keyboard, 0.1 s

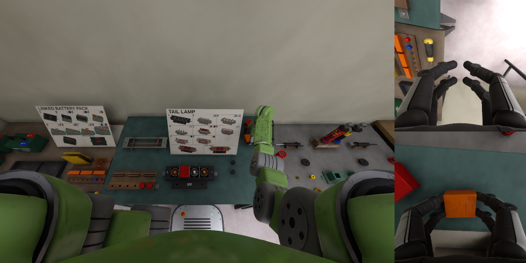R 349 789 459, 0 100 0, 8 0 -100, 53, tips 18 -35 146, 18 35 146, -18 35 146, -18 -35 146. L -587 690 -13, -15 99 0, 14 2 -99, 10, tips 18 13 146, 18 -13 146, -18 -13 146, -18 13 146. Base. Head 0 57. Camera 814, 0 84 54, 100 0 0

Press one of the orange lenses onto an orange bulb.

R> r6 x15 L> x1
